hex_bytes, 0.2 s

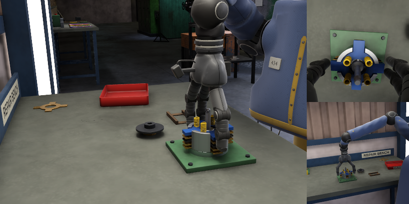R 114 286 777, -1 100 0, -24 0 97, 129, tips 0 -77 177, 15 75 179, -15 75 178. Base. Camera 347, -1 27 96, 100 4 0

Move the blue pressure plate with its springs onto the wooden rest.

7FF80080F800800800257800800800800800800800800800800800800
